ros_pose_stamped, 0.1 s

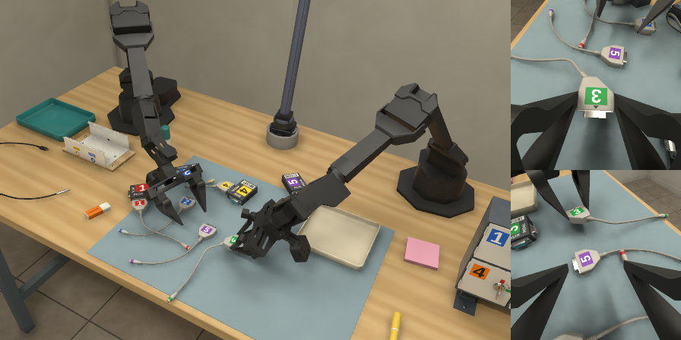R 454 -87 50, 32 65 -69, 89 -46 -2, 66. L 483 46 39, 1 -64 -77, -100 -2 0, 39. Camera 1156 304 828, -74 -25 -62, -35 94 4
right_pose: {position: {x: 0.4541, y: -0.0865, z: 0.0503}, orientation: {x: -0.786, y: -0.475, z: -0.334, w: 0.213}}
right_gripper: {position: 0.0658}
left_pose: {position: {x: 0.4831, y: 0.0461, z: 0.0385}, orientation: {x: 0.673, y: -0.657, z: 0.241, w: 0.239}}
left_gripper: {position: 0.0389}

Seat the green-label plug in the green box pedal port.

right_pose: {position: {x: 0.4603, y: -0.0774, z: 0.0493}, orientation: {x: -0.754, y: -0.530, z: -0.314, w: 0.227}}
left_pose: {position: {x: 0.4813, y: 0.0452, z: 0.0196}, orientation: {x: 0.671, y: -0.662, z: 0.233, w: 0.239}}
left_gripper: {position: 0.0289}
